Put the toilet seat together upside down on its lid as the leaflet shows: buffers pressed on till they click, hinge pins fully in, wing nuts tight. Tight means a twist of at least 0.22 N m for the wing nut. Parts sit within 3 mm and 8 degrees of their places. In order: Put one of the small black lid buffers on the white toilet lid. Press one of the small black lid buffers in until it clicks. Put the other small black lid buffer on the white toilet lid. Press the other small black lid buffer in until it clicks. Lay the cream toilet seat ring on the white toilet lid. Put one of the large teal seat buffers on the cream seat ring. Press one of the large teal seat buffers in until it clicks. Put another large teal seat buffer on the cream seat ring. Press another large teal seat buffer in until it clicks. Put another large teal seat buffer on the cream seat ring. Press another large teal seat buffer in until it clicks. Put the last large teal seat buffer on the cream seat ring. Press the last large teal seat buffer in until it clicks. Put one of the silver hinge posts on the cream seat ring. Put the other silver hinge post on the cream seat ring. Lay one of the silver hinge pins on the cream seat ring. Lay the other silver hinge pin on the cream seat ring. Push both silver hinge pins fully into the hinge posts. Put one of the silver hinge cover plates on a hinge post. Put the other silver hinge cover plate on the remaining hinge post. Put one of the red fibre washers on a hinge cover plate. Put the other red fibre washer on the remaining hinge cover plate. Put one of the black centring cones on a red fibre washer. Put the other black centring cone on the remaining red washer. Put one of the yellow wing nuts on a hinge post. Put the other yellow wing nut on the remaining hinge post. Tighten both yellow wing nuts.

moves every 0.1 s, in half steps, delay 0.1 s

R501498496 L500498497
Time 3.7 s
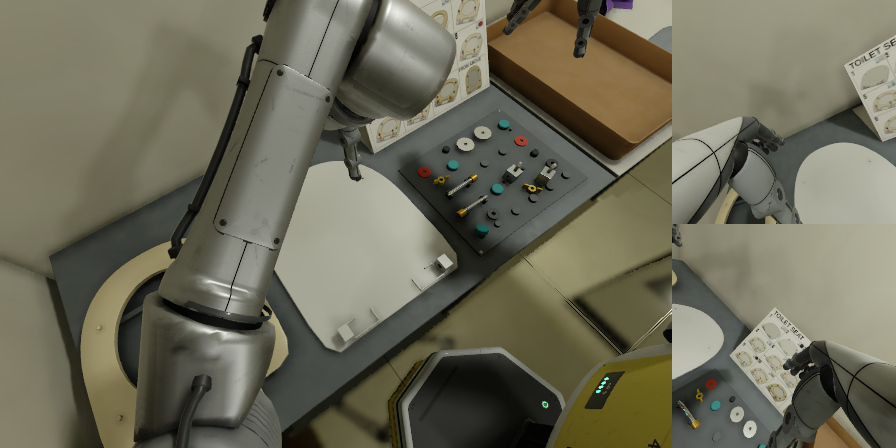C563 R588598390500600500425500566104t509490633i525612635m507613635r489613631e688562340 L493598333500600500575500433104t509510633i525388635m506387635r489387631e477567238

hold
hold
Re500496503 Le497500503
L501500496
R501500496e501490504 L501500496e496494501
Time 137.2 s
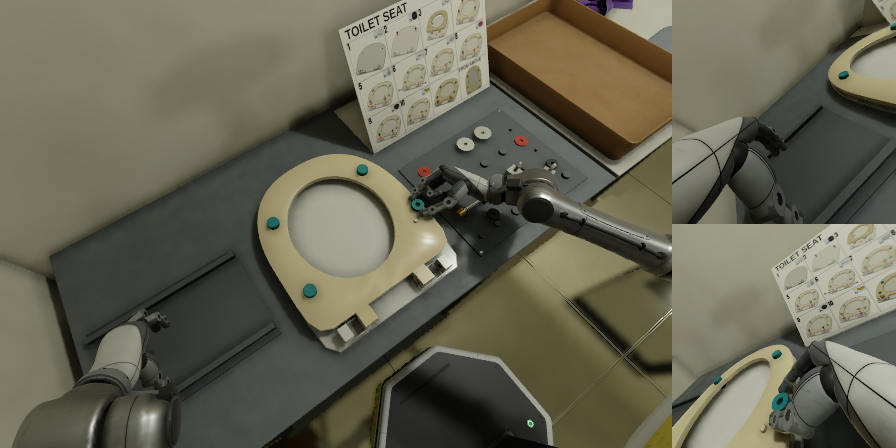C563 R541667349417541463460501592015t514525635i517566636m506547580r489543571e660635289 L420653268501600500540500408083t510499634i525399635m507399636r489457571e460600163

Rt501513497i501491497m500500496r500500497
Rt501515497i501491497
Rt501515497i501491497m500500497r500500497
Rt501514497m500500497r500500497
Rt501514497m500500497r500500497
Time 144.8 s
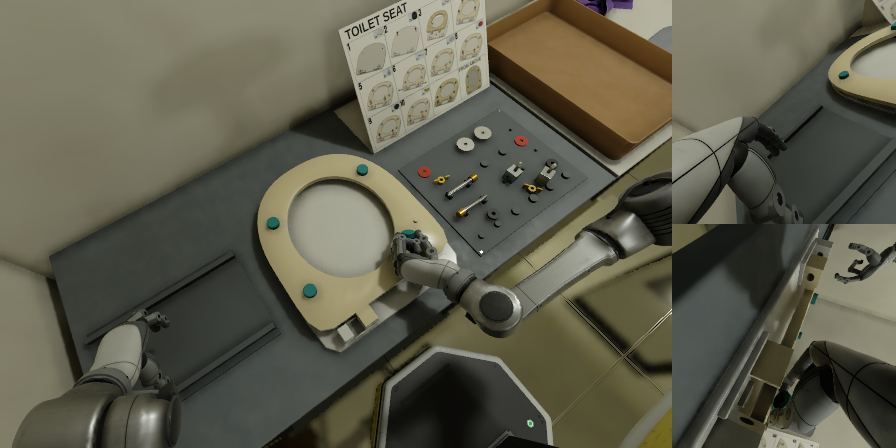C563 R532667328494534594400500494014t515527635i517568636m507548572r489546564e635628321 L420653269501600500540500408083t510499634i525399635m507399636r489457571e460600163

R502500501t500499500i500501499
Rt500499500
Rt499496500i500505500
Rt499495500i499509501m500499503r500499504
Rt500497500m500499506r500499505
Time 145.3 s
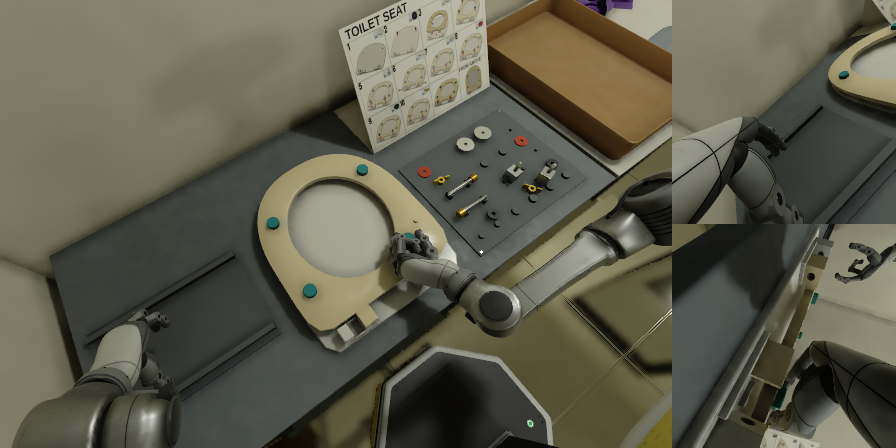C563 R532668328494534594400500494021t514523635i517573635m507547573r489545565e634628321 L420653269501600500540500408083t510499634i525399635m507399636r489457571e460600163

Ri500505500r500499505
Ri500502500r500499503
Rm499500502r500499502
Rm499500502
Rr500500501
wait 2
R503484499e497496508
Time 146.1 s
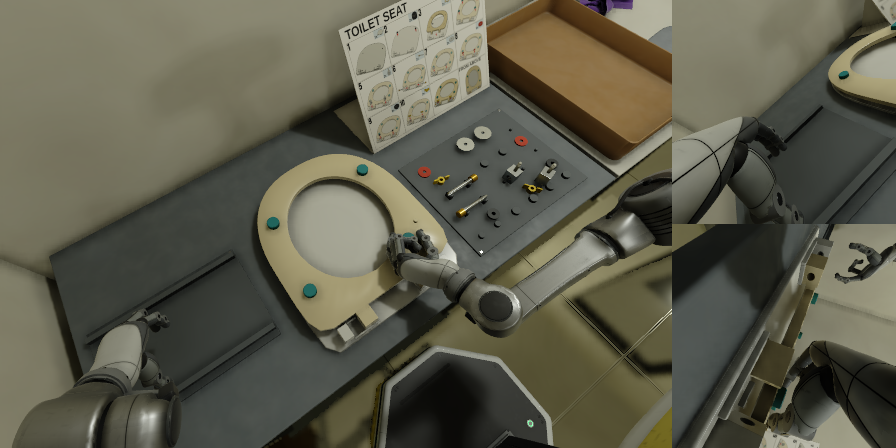C563 R532668328494534594400500494024t514522634i516579636m506546580r489544571e634628321 L420653269501600500540500408083t510499634i525399635m507399636r489457571e460600163

R503472499494500501500e499492512
R503474499482502502500e506492509
R503480499467504502500e512494508
R504482501451506501500e518492512
R506482502440508503500e520486516
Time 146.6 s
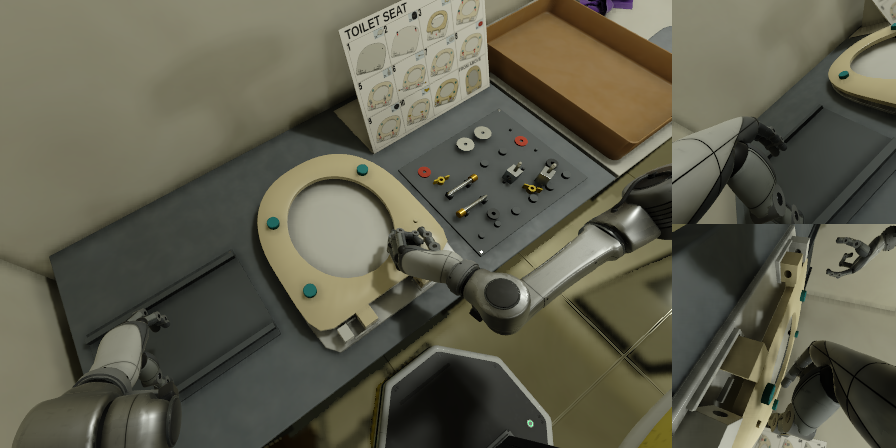C563 R532663328496551586400498496024t514522634i516579636m506546580r489544571e637626324 L420653269501600500540500408083t510499634i525399635m507399636r489457571e460600163

R506482502437508503500e521482522
R505482503437506503500e520478528
R504484505437508503500e520474531
R505484503437508503500e521468534
R507486505437506503500
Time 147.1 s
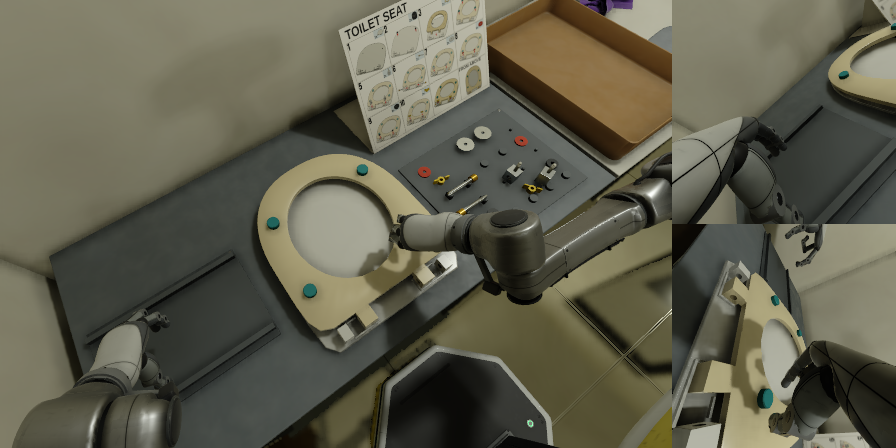C563 R533661327498588548400496504024t514522634i516579636m506546580r489544571e642621329 L420653269501600500540500408083t510499634i525399635m507399636r489457571e460600163

R505488506442506504500
R504490505454506503500
R503494502467504502500
R504496501483502500500
hold
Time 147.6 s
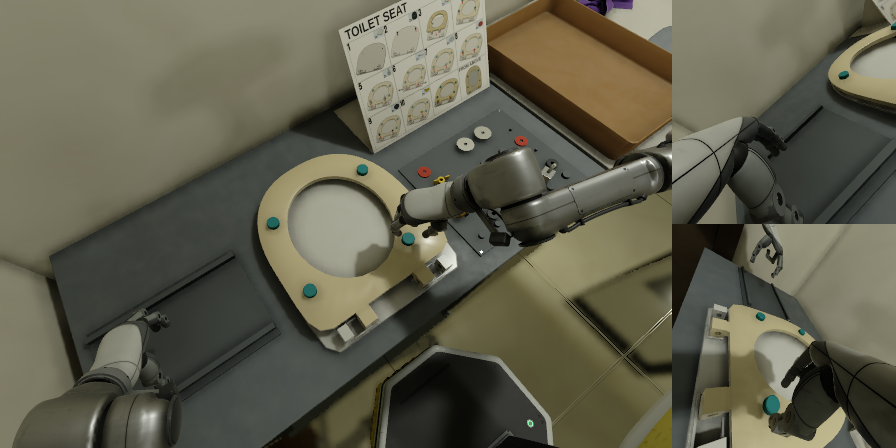C563 R534659326497600501401497511024t514522634i516579636m506546580r489544571e647613337 L420653269501600500540500408083t510499634i525399635m507399636r489457571e460600163

hold
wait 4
R503500502
hold
R503500499
hold
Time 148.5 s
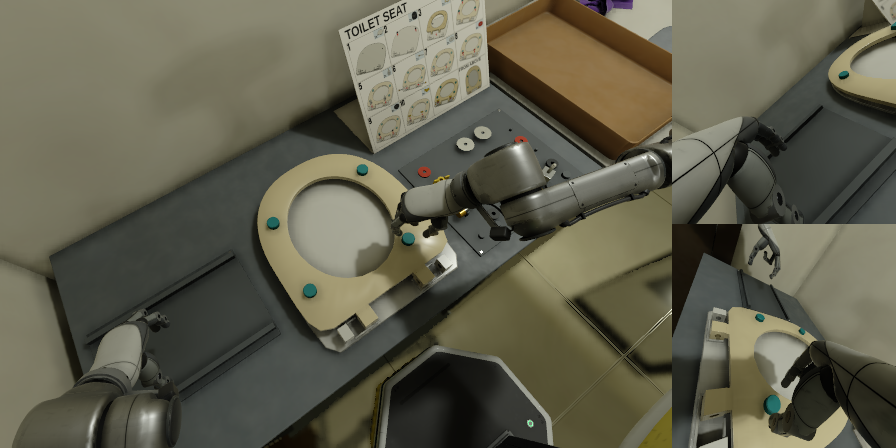C563 R534659326497600500401497511024t514522635i516579636m506546580r489544571e647613337 L420653269501600500540500408083t510499634i525399635m507399636r489457571e460600163

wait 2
Rt500497500i500505501
Rt498487502i500516502
Rt496476500i500526500
Rt496473498i500525498
Rt497481497i500516497
hold
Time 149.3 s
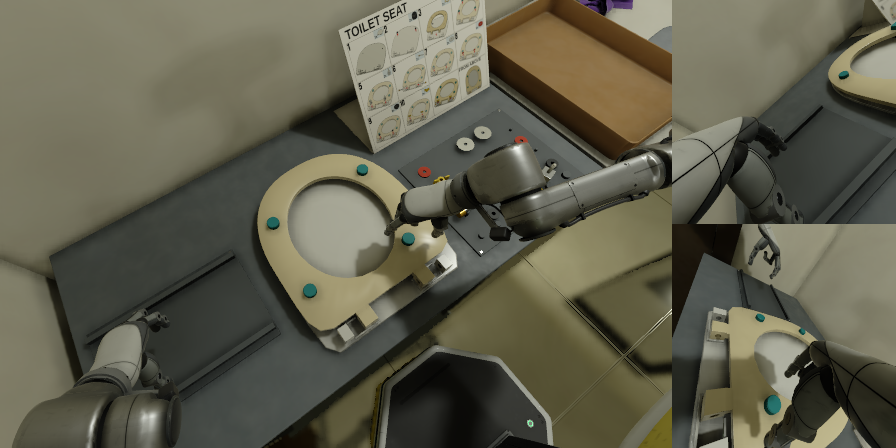C563 R534659326497600500401497511066t509495634i516608635m506547580r489544571e647613337 L420653269501600500540500408083t510499634i525399635m507399636r489457571e460600163

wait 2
Rt500503501i500498501
Rt501506501i500495501
Rt501509501i500492501
Rt502510500i500491500
Rt501509500i500491500
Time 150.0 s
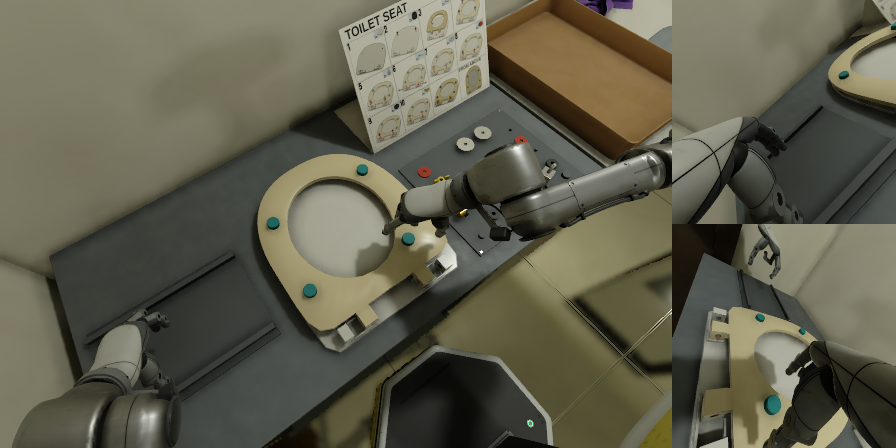C563 R534659326497600500401497511058t510500634i516603636m506547580r489544571e647613337 L420653269501600500540500408083t510499634i525399635m507399636r489457571e460600163

Rt502508498i500491498
Rt502509495i500490495
Rt502509492i500490492
Rt502509490i500490490
Rt502509493i500491493
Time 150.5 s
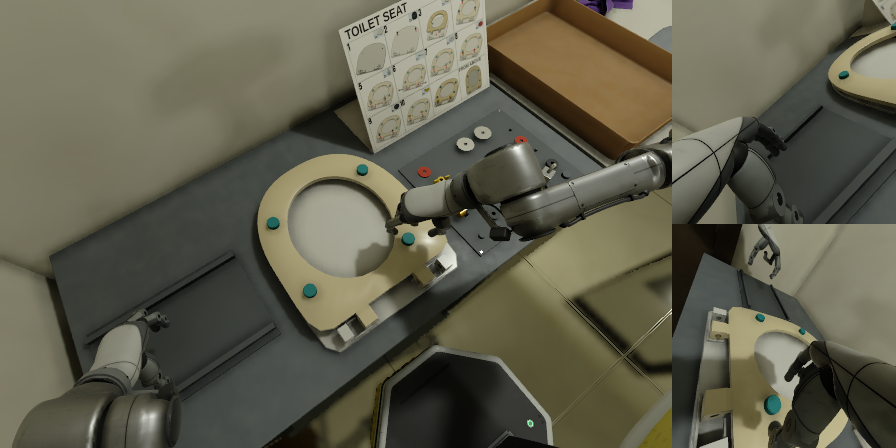C563 R534659326497600500401497511034t514515626i516585627m506547580r489544571e647613337 L420653269501600500540500408083t510499634i525399635m507399636r489457571e460600163

Rt502508496i500496497
Rt500501499i500496500
hold
Rt500499500
Rt500502500i500499500
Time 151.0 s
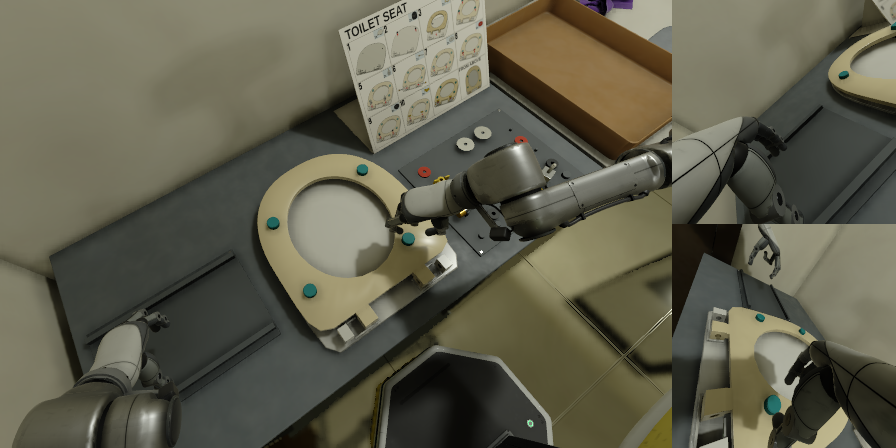C563 R534659326497600500401497511027t515519622i517578624m506547580r489544571e647613337 L420653269501600500540500408083t510499634i525399635m507399636r489457571e460600163

Rt501504500
Rt500501500i500498499
Rt500503499i501495498m500500499r500500499
Rt500502500i500501500m500500501r501500500
hold
Ri500503501r500500501
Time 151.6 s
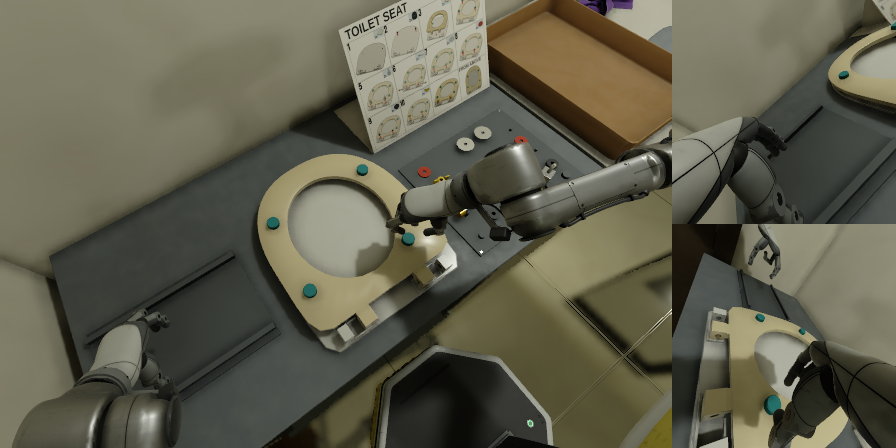C563 R534659326497600500401497511022t515524622i517577623m506546580r490544571e647613337 L420653269501600500540500408083t510499634i525399635m507399636r489457571e460600163

R503500499
hold
R502502501
R502504501
R502504501
R503504499
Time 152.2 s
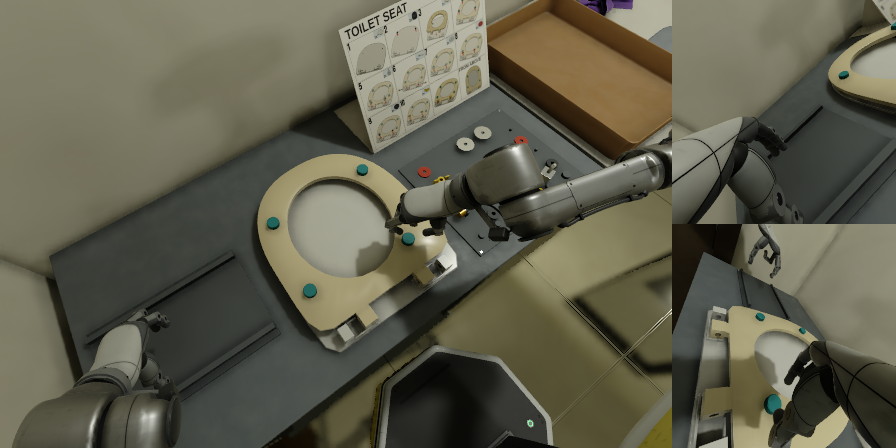C563 R534660326498600500401498511022t515524622i517578624m506547581r489544572e647613337 L420653269501600500540500408083t510499634i525399635m507399636r489457571e460600163

R503506499
R502506501
R502508501
R502508501
R502508501
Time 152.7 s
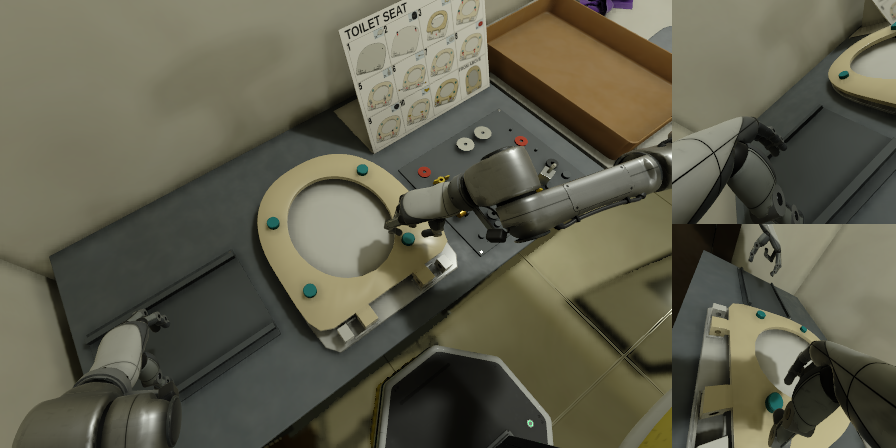C563 R533662327497600500401497511022t515524622i517578624m506547581r489544572e647614336 L420653269501600500540500408083t510499634i525399635m507399636r489457571e460600163

R502508501501500503500
R503506499
R503504499
R502504501
R502504501
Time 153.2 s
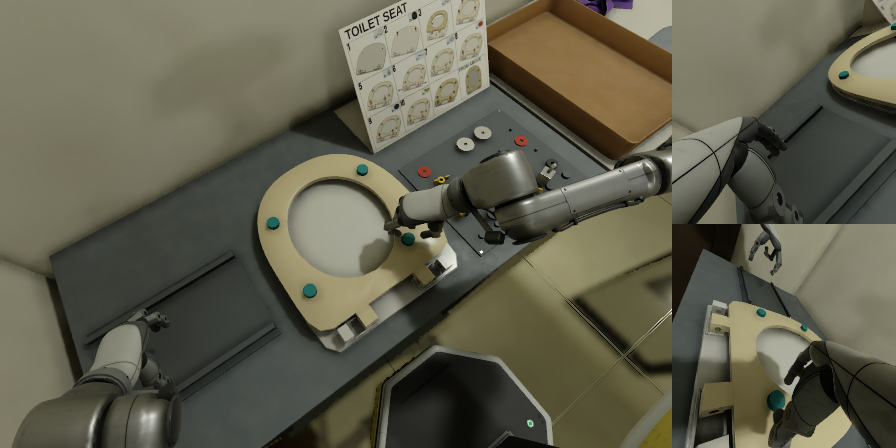C563 R533664327496600500401496511022t515524622i517578624m506547581r489544572e648615335 L420653269501600500540500408083t510499634i525399635m507399636r489457571e460600163

R502504501
hold
R503502499
R501504498
R501510498
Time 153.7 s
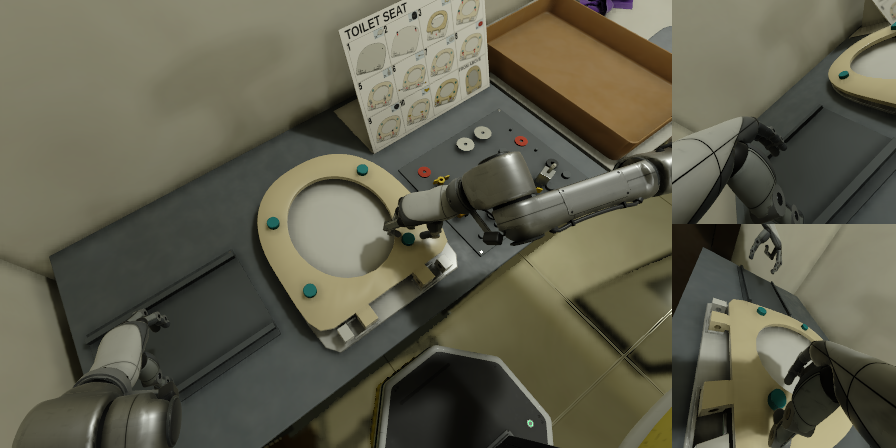C563 R533665327496600500401496511022t515524622i517578624m506547581r489544572e648615335 L420653269501600500540500408083t510499634i525399635m507399636r489457571e460600163

R502518501
R502518501
R503516499
hold
hold
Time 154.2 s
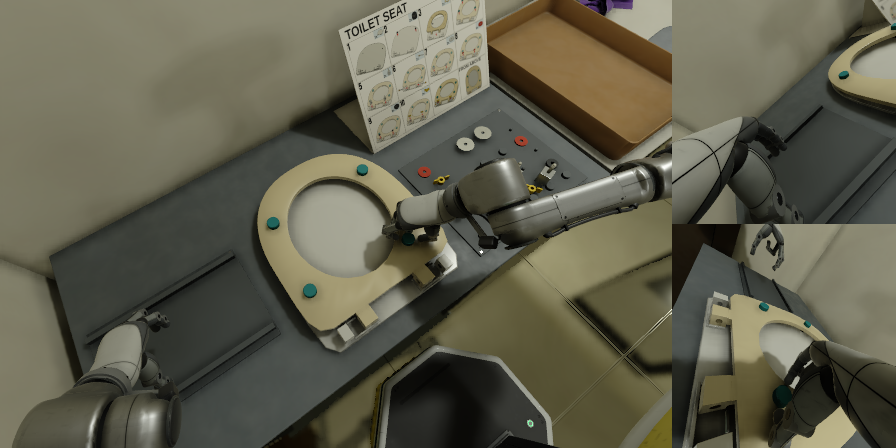C563 R533669327496600500401496511022t515524622i517578624m506547581r489544572e648616333 L420653269501600500540500408083t510499634i525399635m507399636r489457571e460600163

Rt500501501i500498500
Rt501505501i500495500
Ri500495500
Ri501495500
Rt501505500i501495500
Ri501495500
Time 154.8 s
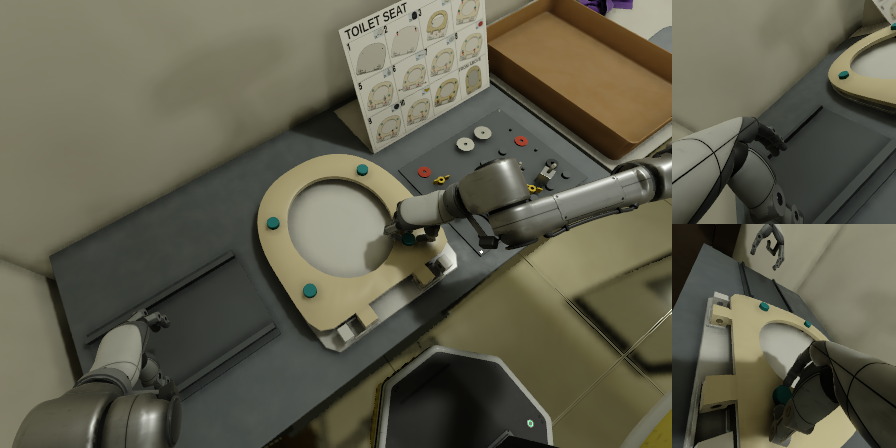C563 R533669327497600500401496511014t516529622i518572624m506546581r489544572e647616333 L420653269501600500540500408083t510499634i525399635m507399636r489457571e460600163

Rt500500501i499500500
Rt500503499i500496498m500501499r500500499
Rt500507498i501493497m501500497r500500497
Rt501509497i502490496m500500496
Rt500509498r500500497
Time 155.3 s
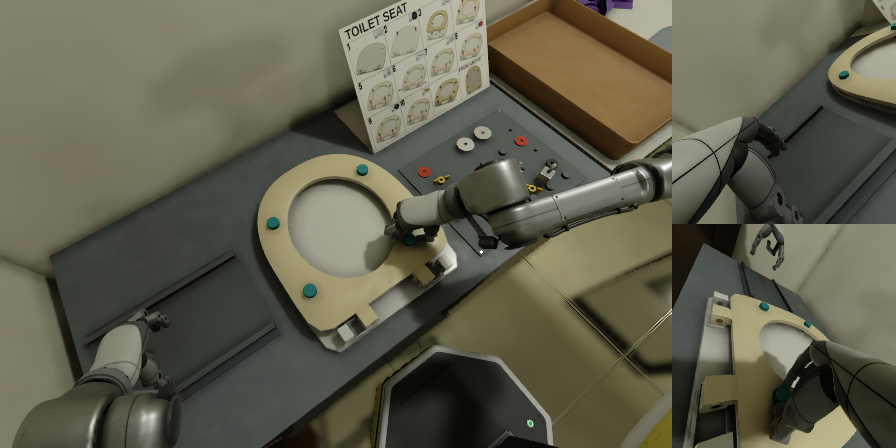C563 R533669327496600500401496511012t516531621i518570623m507547578r489544569e648617333 L420653269501600500540500408083t510499634i525399635m507399636r489457571e460600163

Rt500509498m500500497r500500497
Rt500509498m500500497r500500497
Rt500509498m500500497r500500497
Rt500509498m500500497r500501497
R503498499t500508498m500500497r500501497
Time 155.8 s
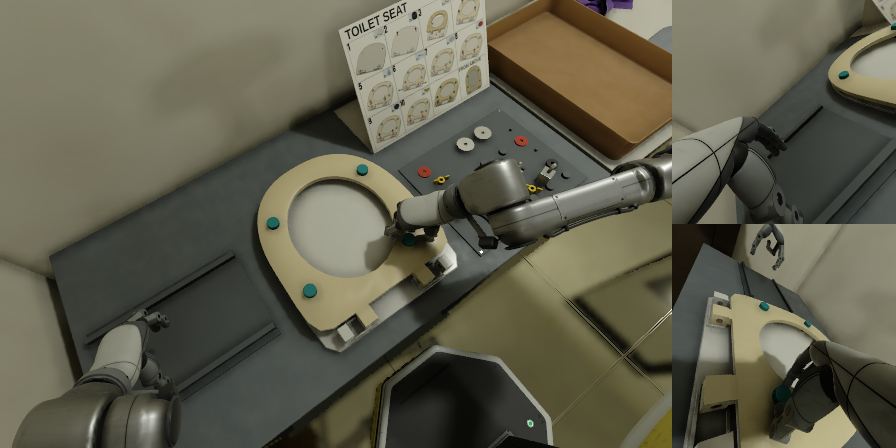C563 R533669327496600500401496511011t517531621i519570623m507547573r489544565e648617333 L420653269501600500540500408083t510499634i525399635m507399636r489457571e460600163

R503480499t500508498m500500497r500501497
R505462506t500507499i501493498m500500497
R517462536t500504500i500496499m500501497r500501498
R528474562t500503500i500497500m500502499r500501499
R527500557t500503499i500497499m500501500r500501500
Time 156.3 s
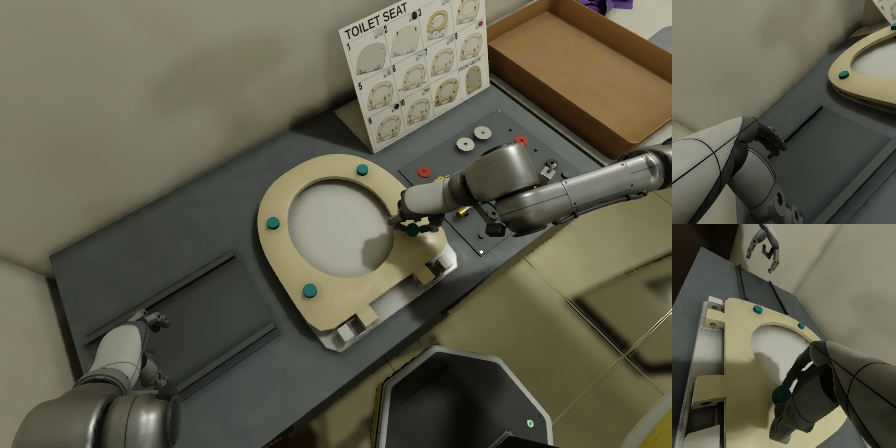C563 R536663334496600501401496511013t516530622i518570623m507548568r489546561e651610339 L420653268501600500540500408083t510499634i525399635m507399636r489457571e460600163

R518520534t500504499m500500501r500500501
R508516513t500505499i501495498
R503506502t500505499
Rt500505499
Rt500505499
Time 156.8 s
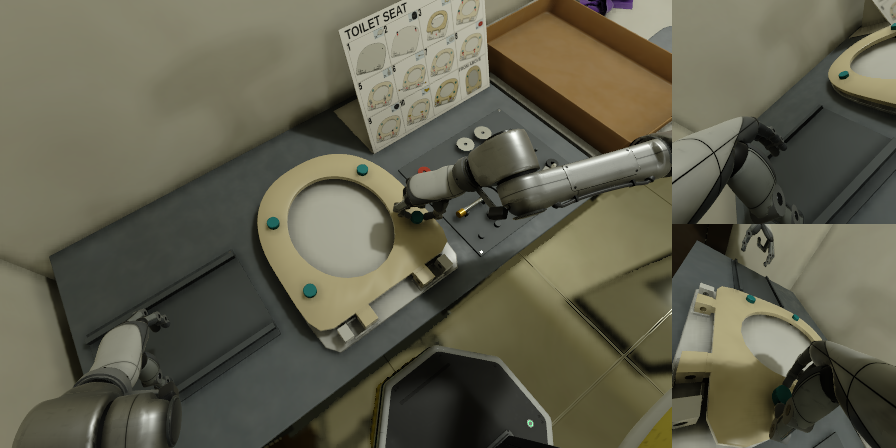C563 R538666339496600500401496511013t516530622i518570623m507548569r489546562e653609339 L420653269501600500540500408083t510499634i525399635m507399636r489457571e460600163

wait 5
R501498498
hold
hold
hold
R501504498t500505499m500500499r500501499
R500510500t500505499
R500510500t500505499
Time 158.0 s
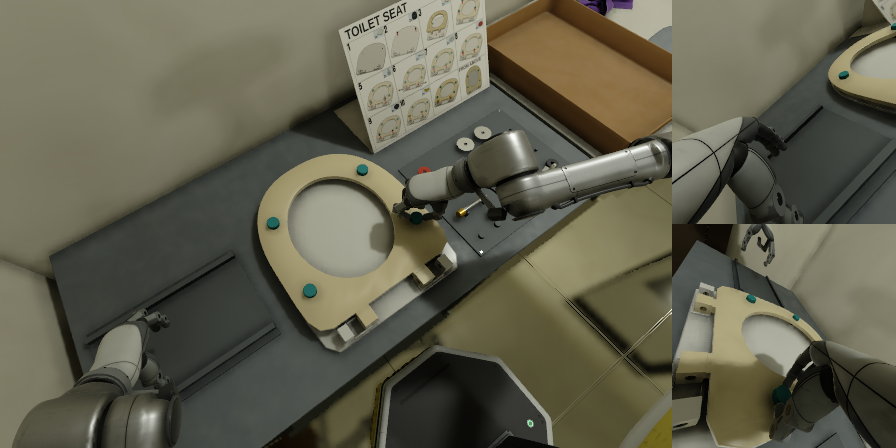C563 R538667339496600500401496511012t516530622i518570623m507548569r489546561e653610339 L420653269501600500540500408083t510499634i525399635m507399636r489457571e460600163

R503508499t500505499
R504506498t500505499
Rt500505499
R500500500t500506498i501494498
R499500502t500507498m500501500
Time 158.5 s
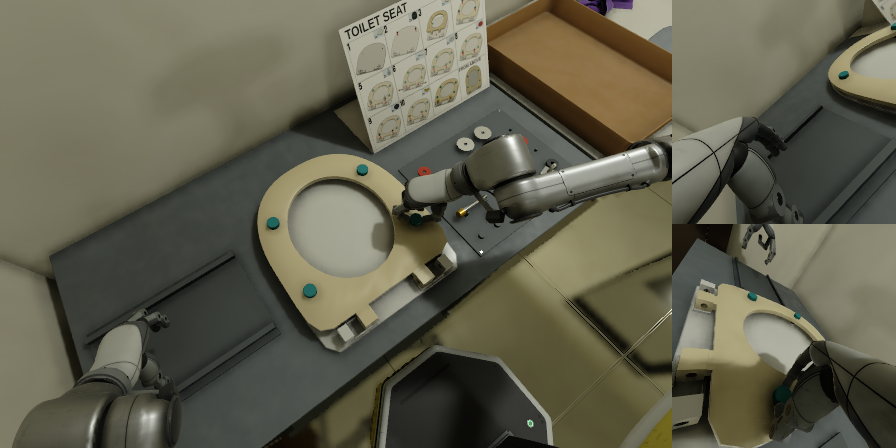C563 R538668339496600500401496511012t516530622i518570623m507548568r489547561e652610338 L420653269501600500540500408083t510499634i525399635m507399636r489457571e460600163

Rt500508498i501493498
R503500502t500509498i501492498
R504500501t500510497i501492497m500500499
R504502498t500510497
Rt500507498i501494498
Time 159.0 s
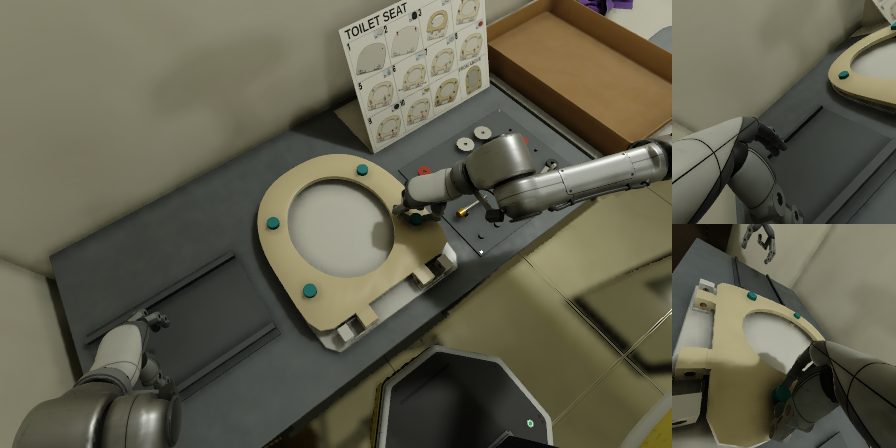C563 R538668339496600500401496511012t516531621i518569623m507549568r489547561e652610338 L420653269501600500540500408083t510499634i525399635m507399636r489457571e460600163

R501500498t500504499i501497499
Rt500501500i500499500
Rt500500499i499500500
Rt500499500
Ri500501500
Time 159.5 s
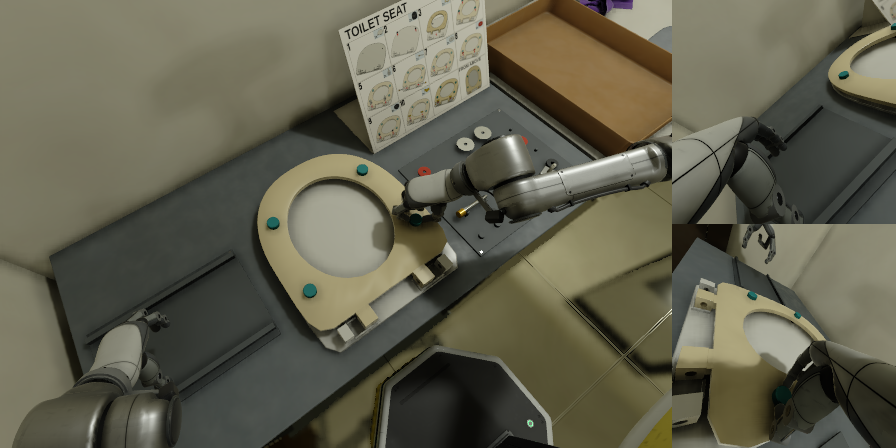C563 R538669339496600500401496511015t516529621i518571624m507549567r489547561e652611338 L420653269501600500540500408083t510499634i525399635m507399636r489457571e460600163

Rt500499500
Rt500498500i500503499
Rt499495500i499505499m500499504r500499503
Rt499496500m500498507r500499506
Rt500498500i500503500m500498508r500499506
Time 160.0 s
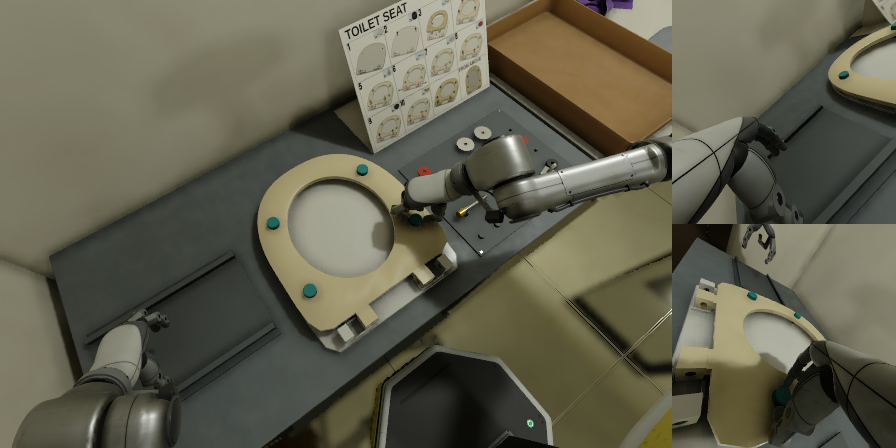C563 R538669339496600500401496511021t515524622i517576623m507547571r489546564e652611338 L420653269501600500540500408083t510499634i525399635m507399636r489457571e460600163

Rm500500507r500499505
Rm500501505r500498504
Rm500501503r500498504
Rt500500501m500500502
Rr500500501
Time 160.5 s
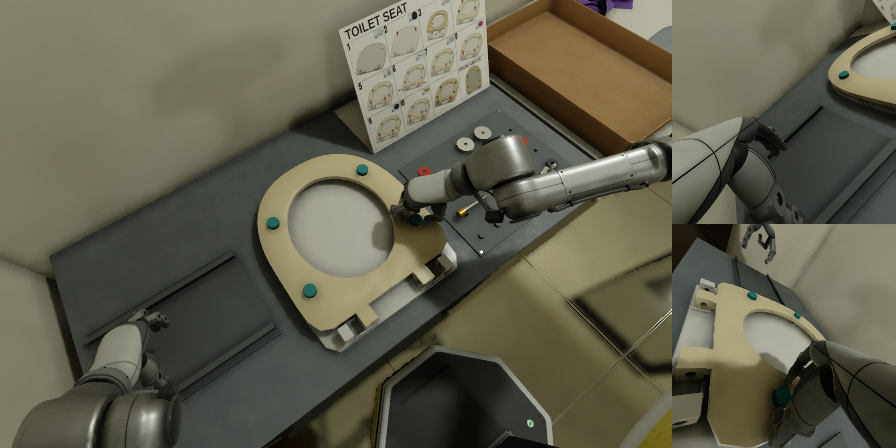C563 R538669339496600500401496511021t515524622i517577623m507547580r489543571e652611338 L420653269501600500540500408083t510499634i525399635m507399636r489457571e460600163

R501496498
R501482498499500497500
R497468501499500494500
R479476503499500494500
R463490504
R473504504
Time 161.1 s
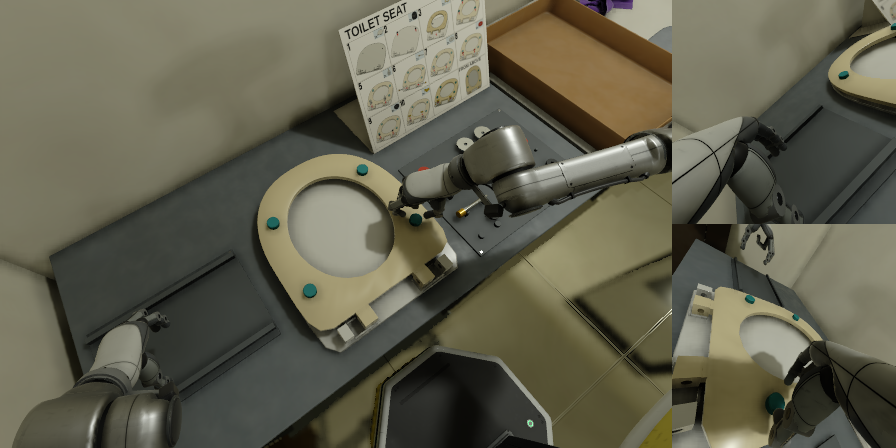C563 R536664339499600500401499511021t515524623i517577623m507547580r489543571e649609341 L420653269501600500540500408083t510499634i525399635m507399636r489457571e460600163

R493514500
R501516498
R506516499
R506520499
R503524499
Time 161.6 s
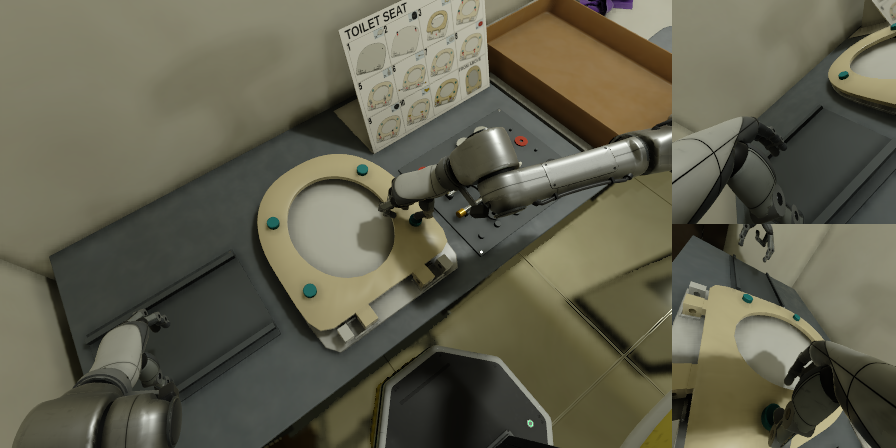C563 R532667340500600500401500511020t516525621i517577623m507547580r489543571e645610341 L420652268500600500540500408083t510499634i525399635m507399636r489457571e460600163

hold
hold
hold
R503502499t500501504e503500502
R503486499e505492506
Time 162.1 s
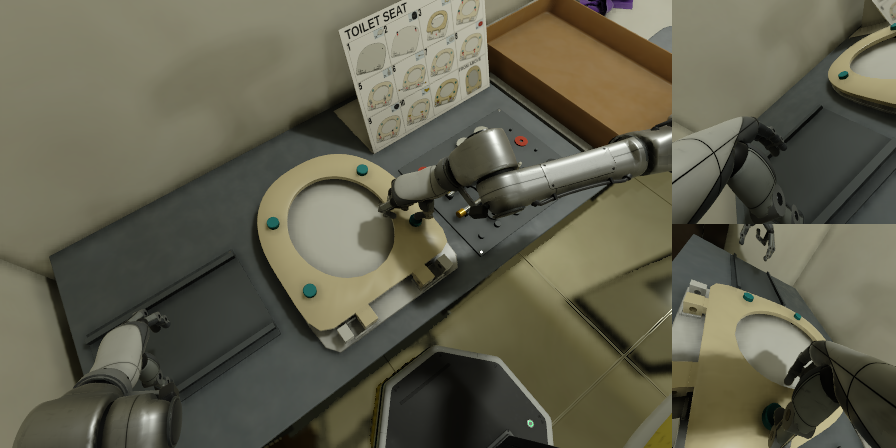C563 R532667340501600500401501511021t516525620i517577623m507547580r489543571e644609342 L420653268501600500540500408083t510499634i525399635m507399636r489457571e460600163

R503472499t500500504e505490506
R504466498t500500501e504488508
R504476498t500500499
hold
hold
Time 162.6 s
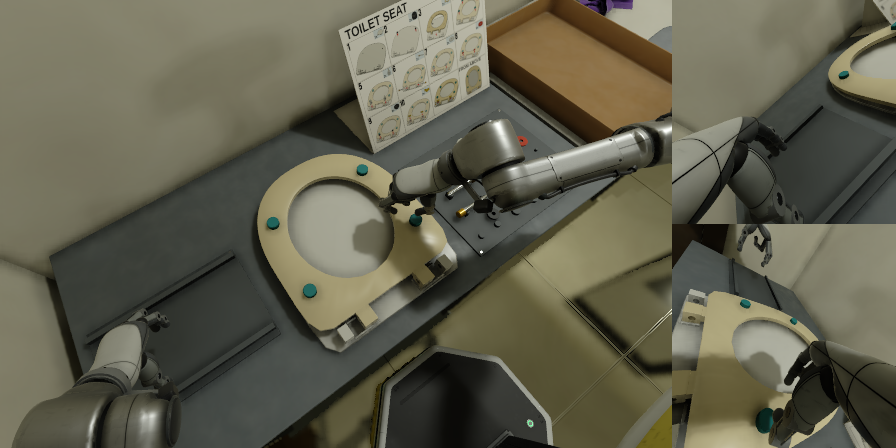C563 R532662340500600500401500511021t515525624i517577623m507547580r489543571e645607343 L420653269501600500540500408083t510499634i525399635m507399636r489457571e460600163

hold
hold
hold
Rt500499500i499501502
Rt498494506i498509508
Rt496482511i498522512
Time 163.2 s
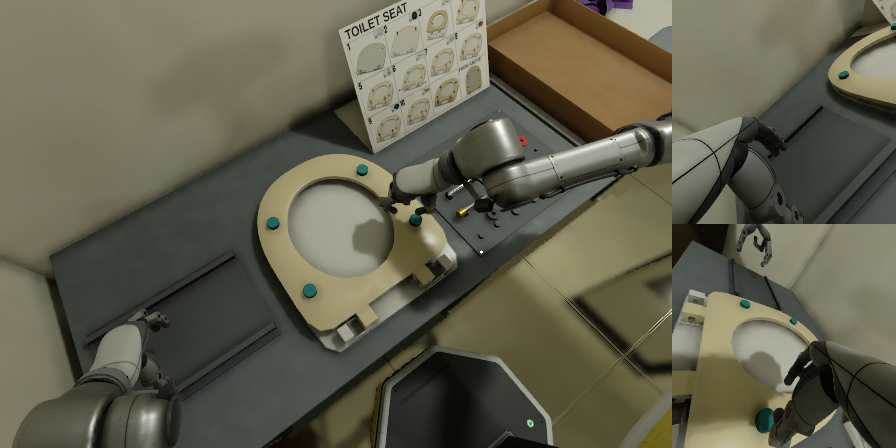C563 R532661340500600500401500511022t515524623i517578625m507547580r489543571e645607343 L420653269501600500540500408083t510499634i525399635m507399636r489457571e460600163

Rt495471510i500529508
Rt495474504i501523502
hold
Rt499493498
hold
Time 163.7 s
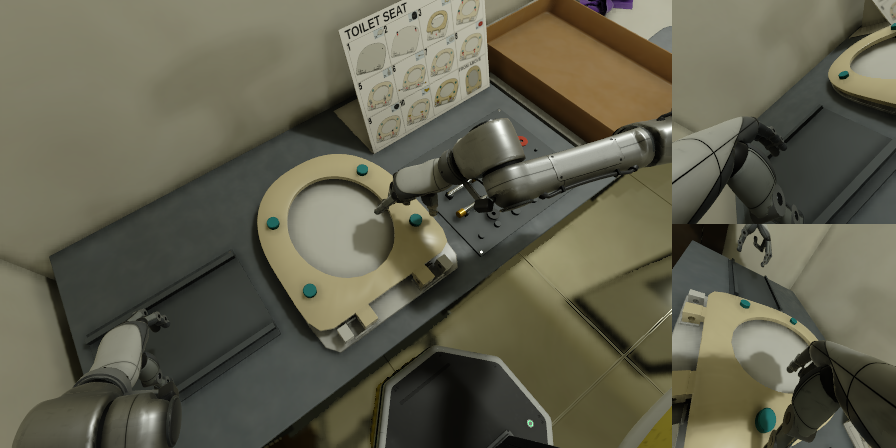C563 R532661340500600500401500511072t509491633i516612634m507547580r489543571e645607343 L420653269501600500540500408083t510499634i525399635m507399636r489457571e460600163

hold
R507480500t500502500i500496501
R517462504500504500500t501507501i500492501
R552466516500510500500t501509501i500490501
R590478528500516500500t502510500i500490500
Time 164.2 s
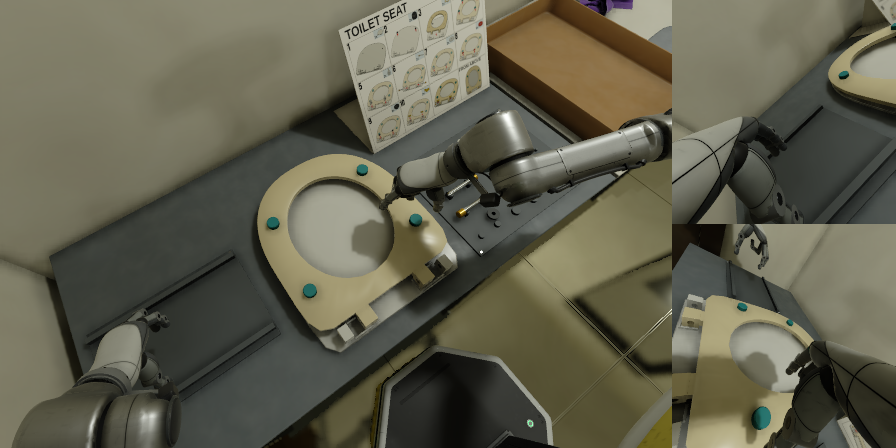C563 R537656341500600500401500515062t510497634i516603636m507547580r489543571e651604344 L420653269501600500540500408083t510499634i525399635m507399636r489457571e460600163

R607482535500520500500t502510500i500490500
R611484537500522500500t502510500i500490500
R612484538500522500500t502510500i500490500
R613486536500522500500t502511500i500490500
R612488538500522500500t502511500i500490500
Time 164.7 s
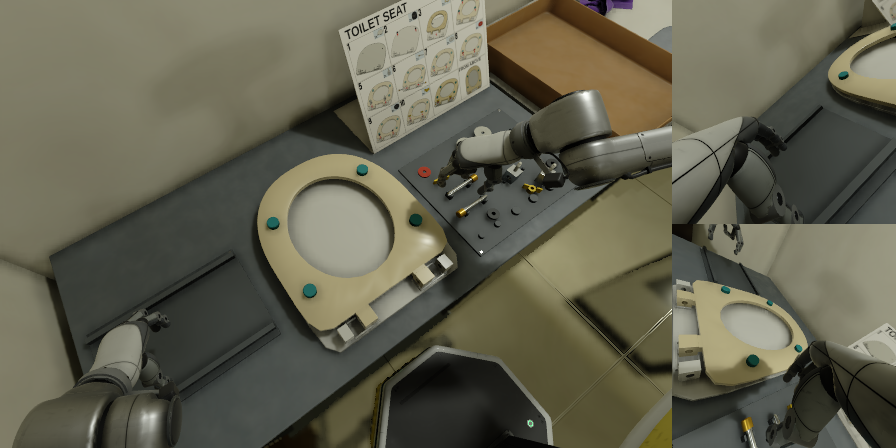C563 R567651351499600500406499534038t512513634i516587636m507547580r489543571e679594337 L420653269501600500540500408083t510499634i525399635m507399636r489457571e460600163

R611492537501522498500t502510500i500490500e586436469
R613500536501522498500t501508500i500489500
R613506536500522500500t501507500i500489500
R611508537500522500500t501507501i500494500
R611508537500522500500t501509501i500494500
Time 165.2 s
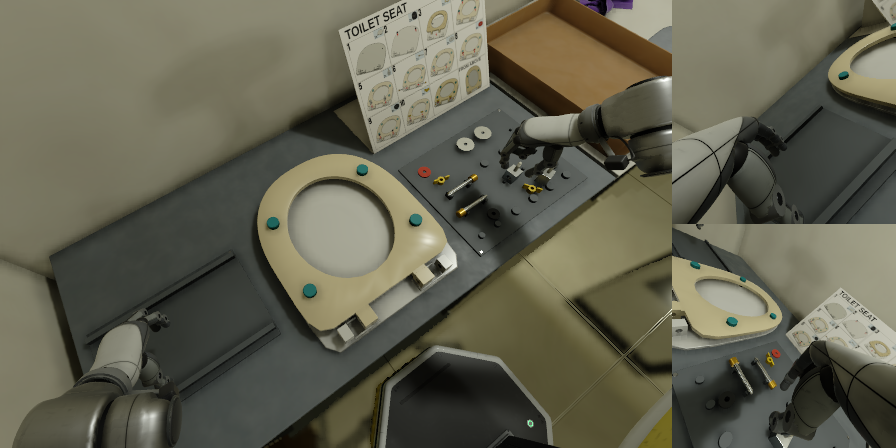C563 R597652362499600500415499553017t515526634i516571636m507547580r489543571e701576326 L420652269501600500540500408083t510499634i525399635m507399636r489457571e460600163

R609508536501522498500t500501500i500494499
R601508533501520498500t500506498i501489498m500500498r500500498
R572512522501514498500t500502500i500499500m500500501r500500501
R541516511501508498500t500507499i500498499m500500499r500501500
R517512504t500501501i499505501m500500501r500500501
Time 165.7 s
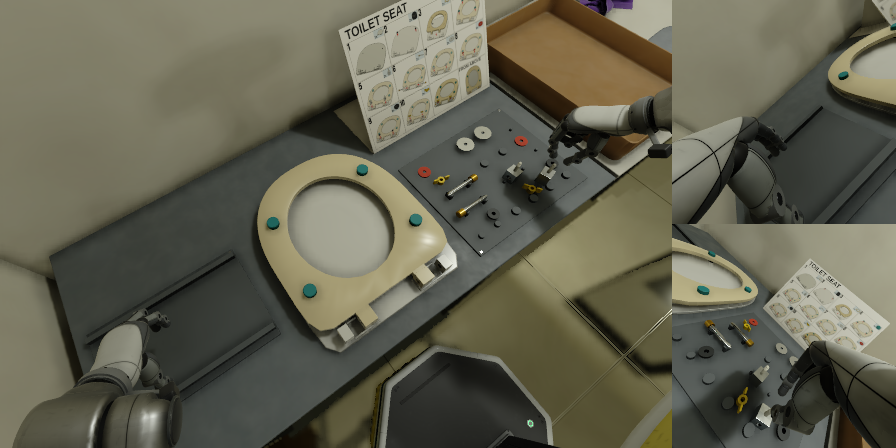C563 R619655369499600500424499565006t516534634i517564635m507547580r489544571e710566317 L420652269501600500540500408083t510499634i525399635m507399636r489457571e460600163

hold
Rt500498500
hold
hold
R501498498
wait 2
R500516500
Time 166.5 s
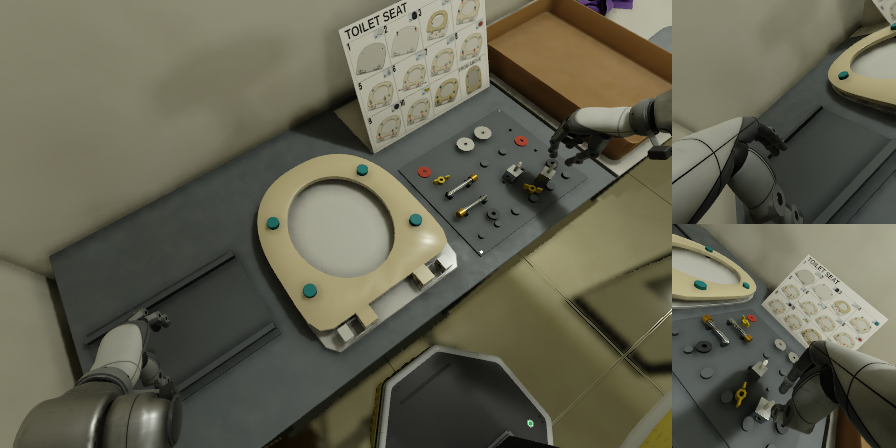C563 R620655369500600500425500566008t516533634i516567636m507547580r489543571e710567317 L420653269501600500540500408083t510499634i525399635m507399636r489457571e460600163

R498534499498498499500
R500540500
R500536500
R501528498
R501518496
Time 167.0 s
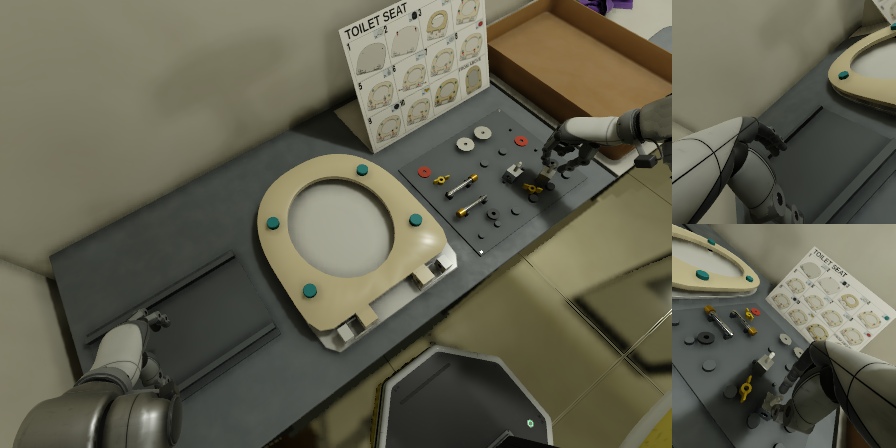C563 R620664370500600499424501565008t516533634i516567636m507547580r489543571e708575316 L420653269501600500540500408083t510499634i525399635m507399636r489457571e460600163

R501508498
hold
hold
Rt500501500i500498500
Rt501504500i501495500
Ri501494500
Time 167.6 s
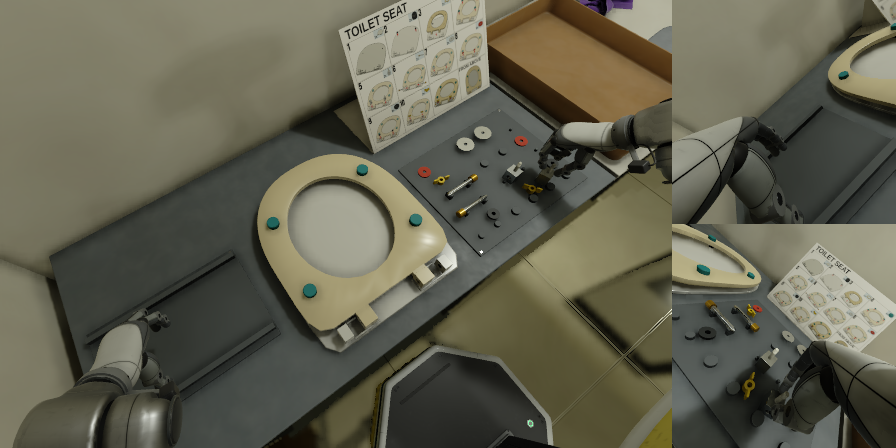C563 R620666370500600499424500565007t516534634i517566636m507547580r489543571e708576316 L420653269501600500540500408083t510499634i525399635m507399636r489457571e460600163

Rt501504500i501494500
Rt500503500i500494500
Rt500503501i500494500
Rt500499500i500497499
Rt500505498i501493497m500500499r500500499
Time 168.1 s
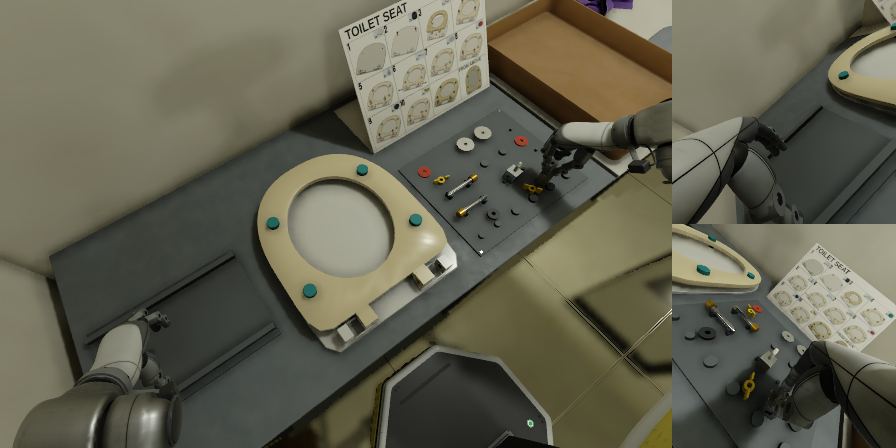C563 R620666370500600500424500565000t516538635i517559637m507547580r489543571e708576316 L420653269501600500540500408083t510499634i525399635m507399636r489457571e460600163

Rt501511496i502488495m500500496r500500497
Rt501514495i503484494r500500497
Rt501513496m500500497r500500497
Rt501513496m500500497r500500497
Rt501513496m500500497r500500497
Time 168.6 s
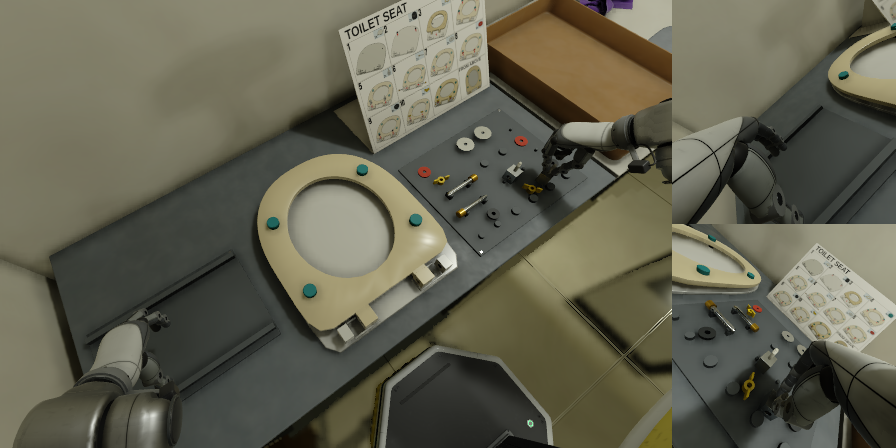C563 R620666370500600500424500565000t517539634i518558636m507547576r489544567e708576316 L420653269501600500540500408083t510499634i525399635m507399636r489457571e460600163

Rt501513496m500500497r500500497
Rt501513496m500500497r500501497
R499496497t501513496m500500497r500501497
R499480497t501513496m500500497r500501497
R496458495500498500500t501513495m500501497r500501498
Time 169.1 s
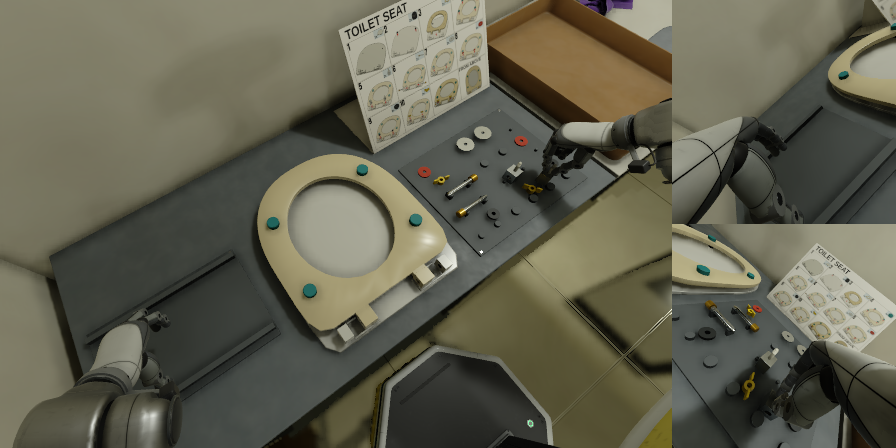C563 R620665369500600499424500565000t517539634i518558636m507547571r489545562e708575316 L420653269501600500540500408083t510499634i525399635m507399636r489457571e460600163

R479436481501492498500t501513495
R457424463501486498500t502513496r500502499
R437428450501480496500
R422442440501476496500
R409468431503470495500
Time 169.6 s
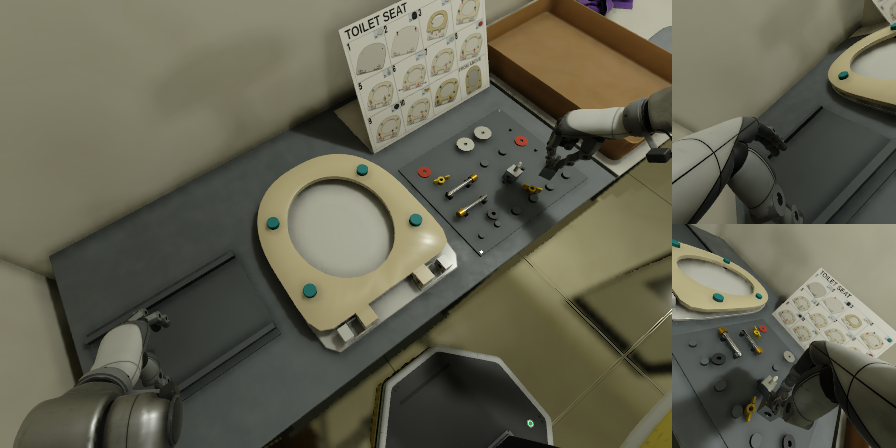C563 R611650363502600501418501557000t517539634i518557636m507548568r489547560e708566321 L420652269500600500540500408083t510499634i525399635m507399636r489457571e460600163

R401492422503466495500e447568542
R397502420503466495500e433584541
R396504419503468495500e419592541
R396504419505466496500e408590539
R397504417505466496500
